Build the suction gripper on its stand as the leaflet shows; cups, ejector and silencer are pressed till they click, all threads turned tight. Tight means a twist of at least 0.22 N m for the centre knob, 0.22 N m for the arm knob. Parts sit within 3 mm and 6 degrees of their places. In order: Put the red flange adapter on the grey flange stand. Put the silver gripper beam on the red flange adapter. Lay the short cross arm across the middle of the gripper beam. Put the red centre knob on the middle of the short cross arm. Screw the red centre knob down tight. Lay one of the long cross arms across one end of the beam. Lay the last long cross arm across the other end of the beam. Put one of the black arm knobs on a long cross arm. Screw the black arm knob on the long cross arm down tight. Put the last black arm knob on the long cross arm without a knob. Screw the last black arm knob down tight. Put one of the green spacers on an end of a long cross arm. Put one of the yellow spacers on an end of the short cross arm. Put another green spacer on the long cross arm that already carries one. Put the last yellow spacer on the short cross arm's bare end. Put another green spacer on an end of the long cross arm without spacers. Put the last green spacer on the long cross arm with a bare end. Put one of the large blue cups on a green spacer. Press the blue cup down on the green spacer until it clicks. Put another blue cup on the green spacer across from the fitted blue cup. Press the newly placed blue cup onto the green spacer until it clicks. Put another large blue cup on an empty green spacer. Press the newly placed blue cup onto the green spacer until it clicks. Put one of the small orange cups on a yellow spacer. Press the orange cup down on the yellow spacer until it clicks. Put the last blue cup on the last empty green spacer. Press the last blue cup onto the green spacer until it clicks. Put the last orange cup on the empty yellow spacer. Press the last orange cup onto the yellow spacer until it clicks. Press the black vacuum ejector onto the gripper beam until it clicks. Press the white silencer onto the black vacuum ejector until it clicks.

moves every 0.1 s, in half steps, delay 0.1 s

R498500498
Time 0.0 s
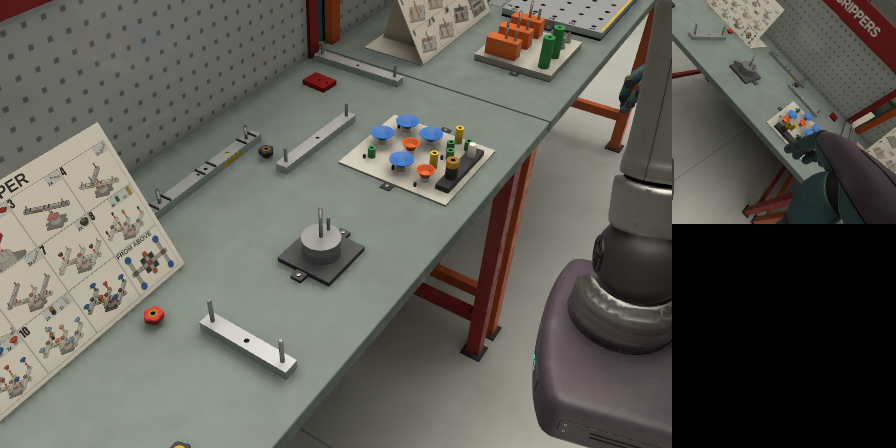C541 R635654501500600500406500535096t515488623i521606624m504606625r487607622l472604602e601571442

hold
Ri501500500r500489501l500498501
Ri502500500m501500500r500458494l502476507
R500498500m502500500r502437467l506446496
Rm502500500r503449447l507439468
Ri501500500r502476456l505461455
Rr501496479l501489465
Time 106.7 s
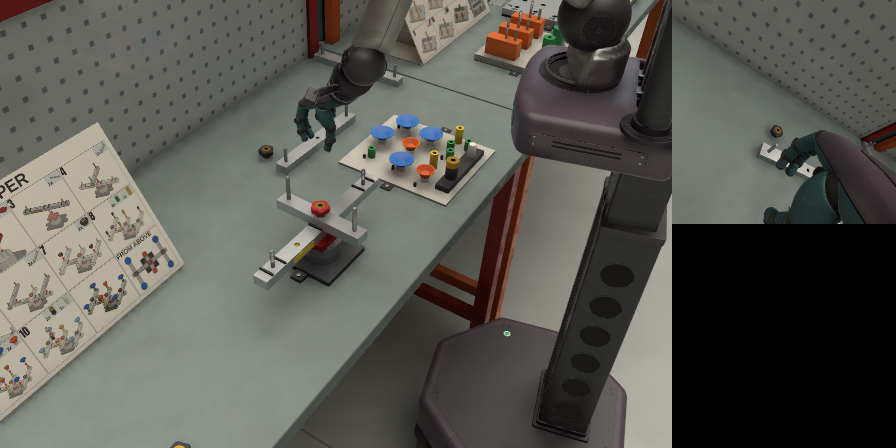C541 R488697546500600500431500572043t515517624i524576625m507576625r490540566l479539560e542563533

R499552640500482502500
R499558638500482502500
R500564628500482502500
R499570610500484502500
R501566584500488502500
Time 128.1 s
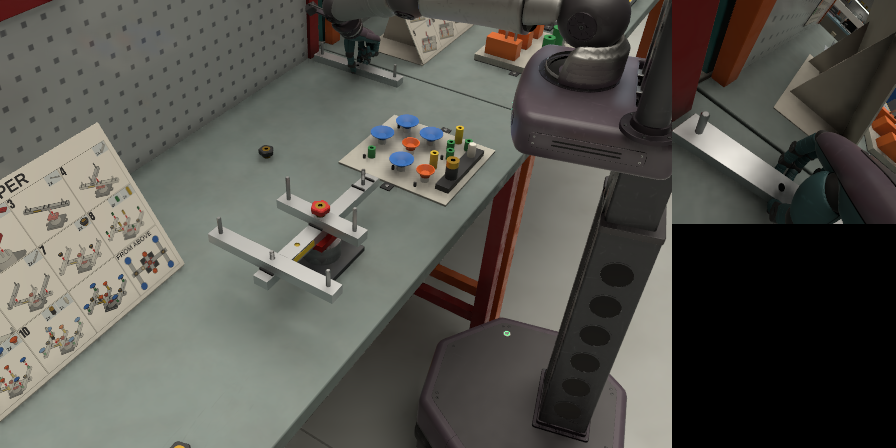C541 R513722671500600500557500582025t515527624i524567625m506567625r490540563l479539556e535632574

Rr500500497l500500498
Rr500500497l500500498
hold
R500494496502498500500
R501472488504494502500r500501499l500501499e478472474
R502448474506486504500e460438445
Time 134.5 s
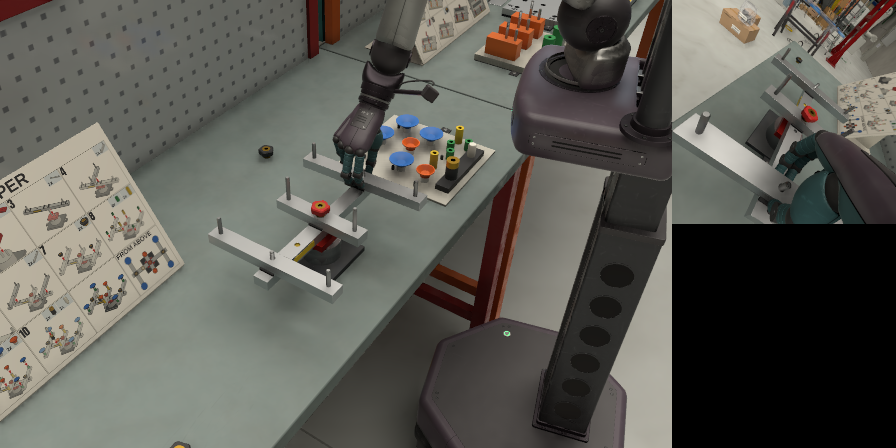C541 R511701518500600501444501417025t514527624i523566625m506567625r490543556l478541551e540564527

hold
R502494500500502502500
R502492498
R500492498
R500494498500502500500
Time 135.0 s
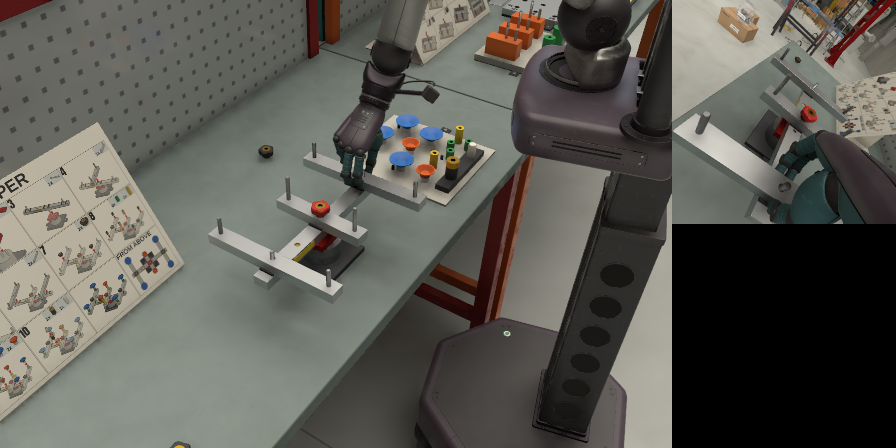C541 R511701518499600501443501418025t514527624i523566625m506567625r490543556l478541551e540564527

hold
R500498498
R502500500
hold
R504500502
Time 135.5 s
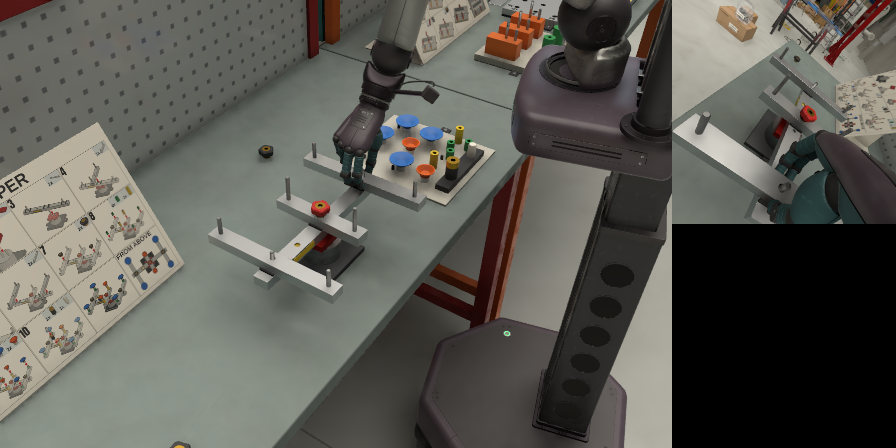C541 R510701518500600501442501418025t514527624i523566625m506566625r490543556l478541551e540564526

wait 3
R502500502t500510498i500495499m500495499
Rt500499500i500499500m500499500
Rt500498500i500502500m500502500
Rt500496500i500504500m500504500
Rt500493500i500508500m500509500r500499502l500499501
Ri500507500r500499504l500499504
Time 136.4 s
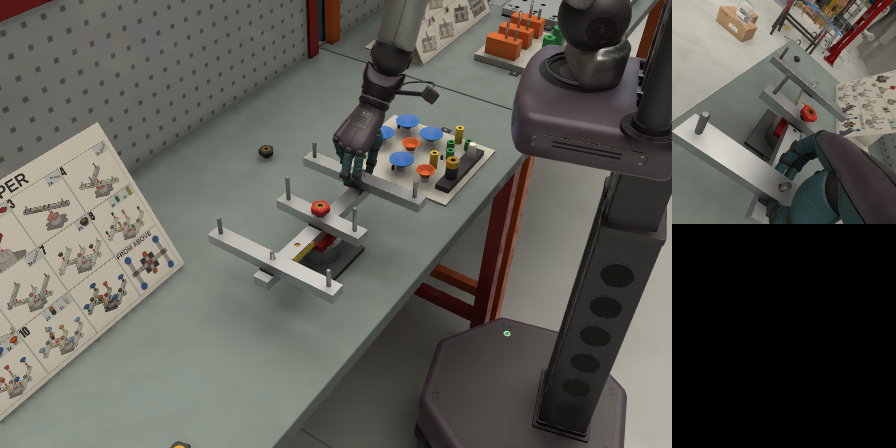C541 R510701518500600501442501418031t514523624i523569625m506570625r490543556l478541551e540564527

Rt501496500i500504500m500504500l500499503
Rr500499506l501499505
Rl501499504
Rr500499505l501499504
Rr500500502l500500502
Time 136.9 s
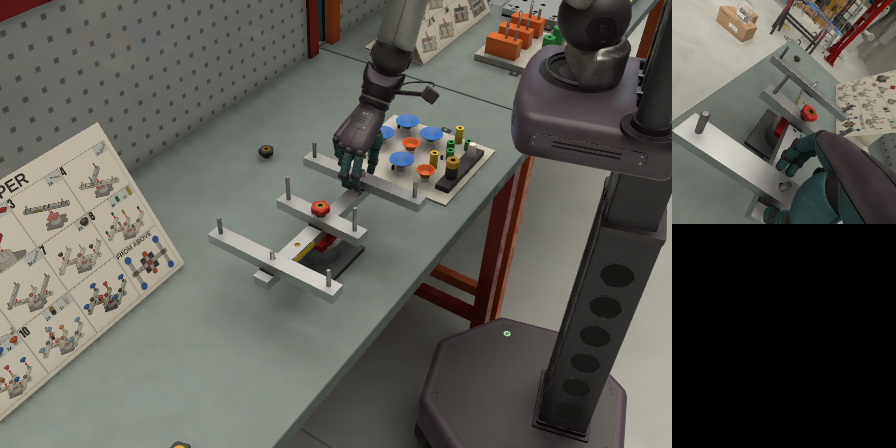C541 R510701518500600501442501418042t515518624i523575625m506575626r490541564l479539557e540564527

Rr500500502l500500502
Rl500500501
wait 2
R502460502
R495422510500504500500
R476396528500514500500
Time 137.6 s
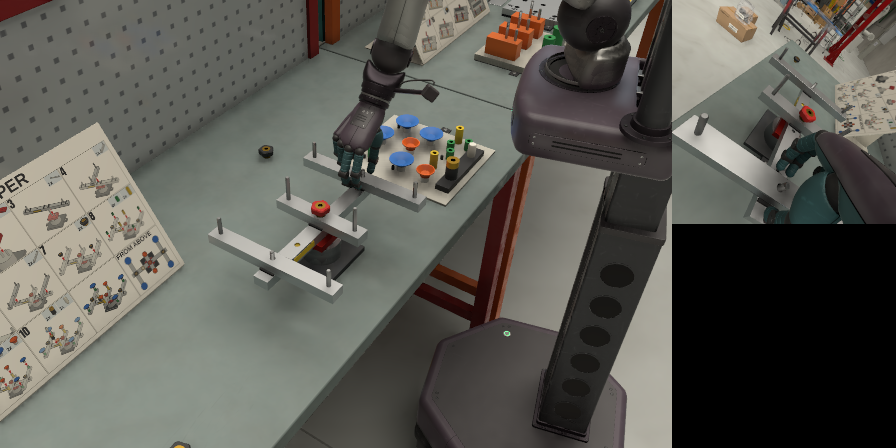C541 R510699518500600501442501418042t515518624i523575625m506575626r490541566l479539560e541564527

R454396553500524500500t500498500i500502500m500502500
R430420579500536500500
R412446595500544500500
R403476607500550500500
R399496610500552500500
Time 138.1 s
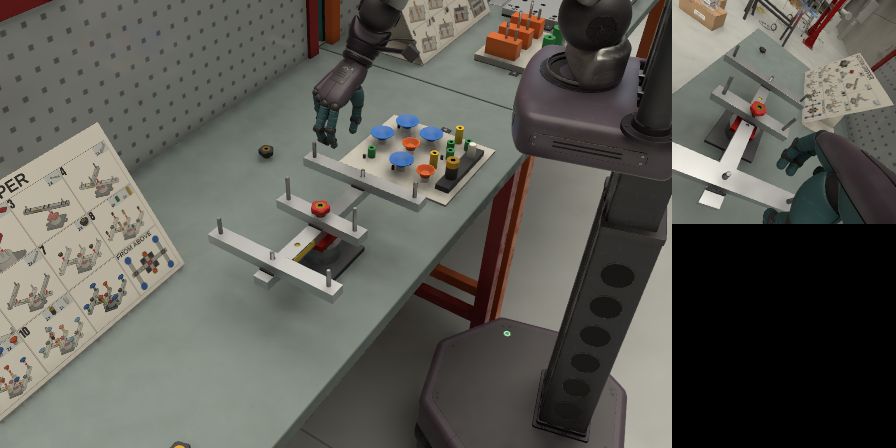C541 R501683528500600501430501429045t515516624i523577625m506577626r490541566l479539560e551554526

R399516610500552500500
R399528608500552502500
R401542607500550502500
R404554603500550502500
R408568599500548502500
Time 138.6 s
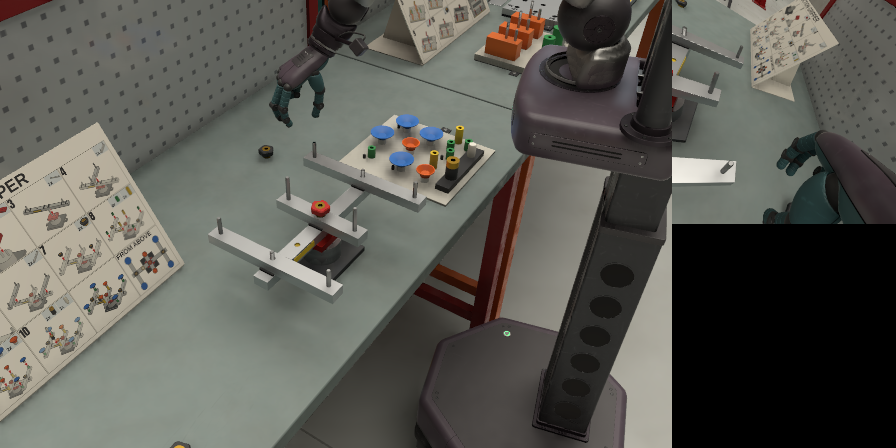C541 R478687552501600500408501461046t515516624i523577625m506577626r490541566l479539560e542562531

R412580595500546502500
R421594586500540502500
R432606577500536502500
R449612556500528502500
R465608539502520502500
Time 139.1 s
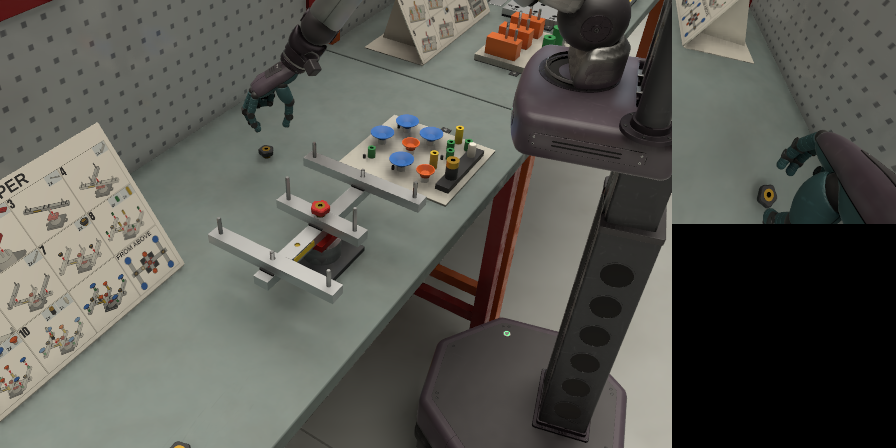C541 R462704569501600499401501488046t515516624i523577625m506577626r490541566l479539560e530581538

R482578521
hold
hold
hold
R502502500
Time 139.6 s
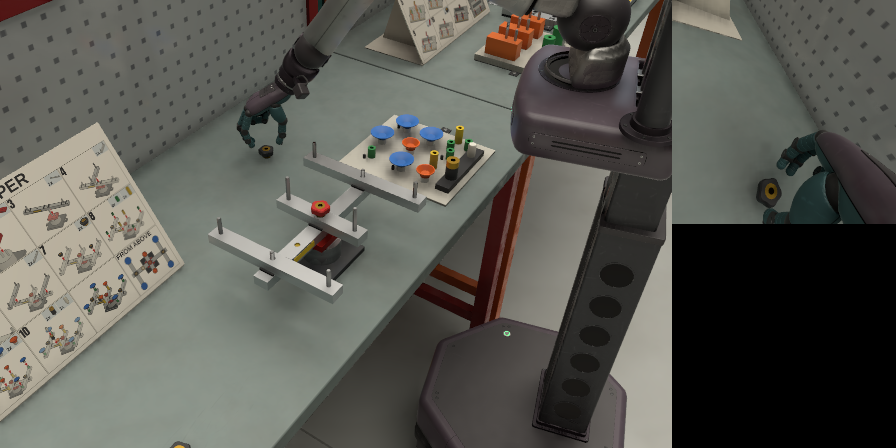C541 R458716573500600500400500494046t515516624i523577625m506577626r490541566l479539560e525594542

hold
hold
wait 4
R504522498
R504542498500502500500t500506500i500496500m500494499
R504542498
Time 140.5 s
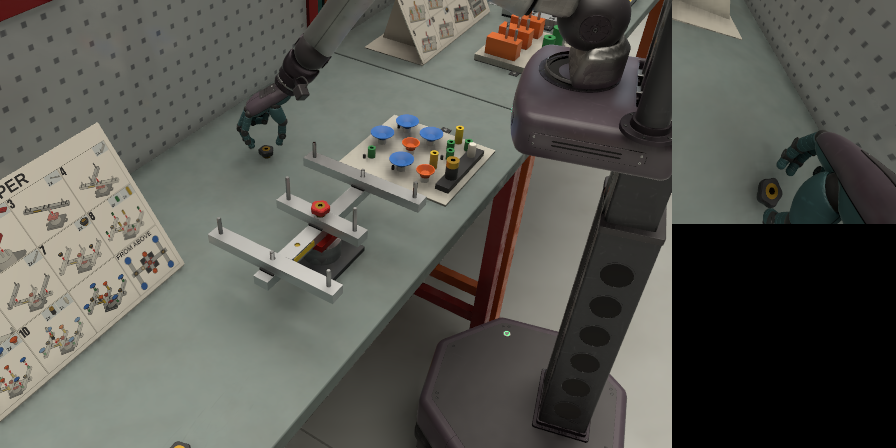C541 R458717573500600500400500495046t515516624i523577625m506577626r490541566l479539560e525594542

Ri500496500m500495500
Rt500504500i500496500m500496500
Rt500504500i500496500m500496500
Ri500496500m500495500
Rt500504500i500496500m500496500
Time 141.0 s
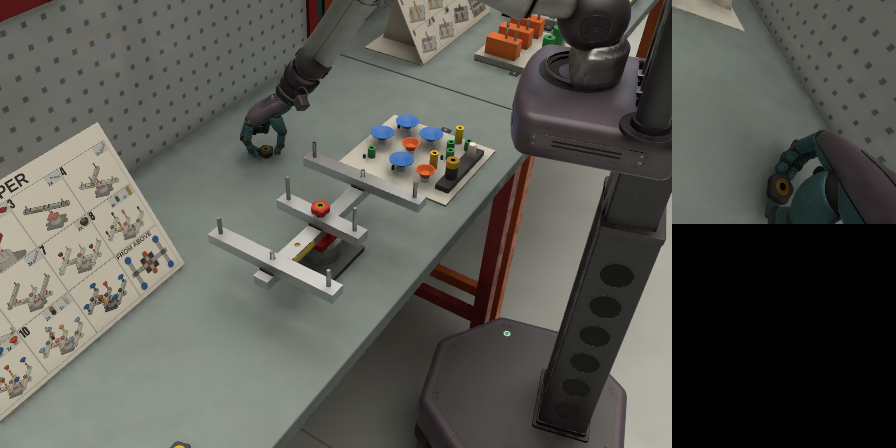C541 R458722572500600500400500495032t515523624i523570625m506570625r490541566l479539560e524598543

Rt500499500i500496500m500501500
Rt500501500i500501500m500499500
Rt501509498i500498499m500495498r500500499l500500499
Rt501518496i499494499m500491498r500500497l500500497
Rt501516496i499493498m500492497l501500497
